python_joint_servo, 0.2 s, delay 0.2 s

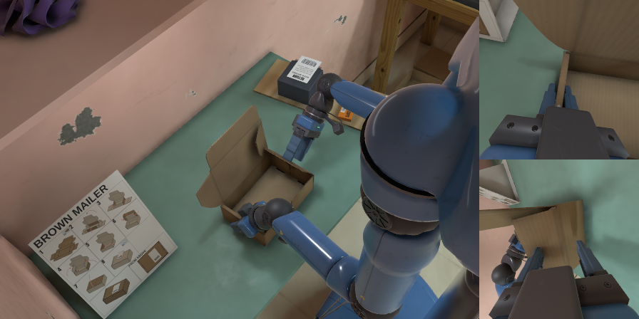R joints 8 3 81 48 -89 -7, 452 -99 100, 5 75 -66, -4 -66 -75, 68. L joints -17 -9 86 -20 -44 23, 482 145 30, 60 6 -80, -4 -99 -11, 18. Torso joints 814. Base. Camera 23 555 1195, 41 -41 -81, -80 -60 -10
right.servo_j([0.133, 0.050, 1.413, 0.844, -1.553, -0.130])
right.gripper.move(0.068)
left.servo_j([-0.302, -0.151, 1.499, -0.348, -0.774, 0.409])
left.gripper.move(0.018)
torso.move(0.814)
base.move(0.000, 0.000, 0.000)

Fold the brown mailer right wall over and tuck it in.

right.servo_j([0.103, 0.048, 1.416, 0.827, -1.518, -0.111])
left.servo_j([-0.313, -0.145, 1.449, -0.413, -0.723, 0.476])
left.gripper.move(0.015)
torso.move(0.813)
